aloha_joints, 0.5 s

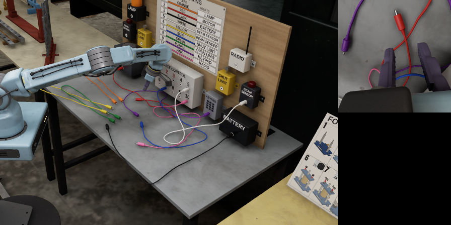R joints -3 70 55 56 -68 103 -154, 621 281 84, -33 7 -94, 24 97 -1, 30. Torso joints 498. Base. Camera 623 -1336 1004, 6 84 -55, 100 -4 5
[-0.052, 1.222, 0.956, 0.983, -1.183, 1.793, -2.681, 0.42, 0.498, 0.000, 0.000, 0.000]

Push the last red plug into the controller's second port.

[-0.046, 1.239, 0.979, 0.998, -1.206, 1.781, -2.659, 0.42, 0.498, 0.000, 0.000, 0.000]
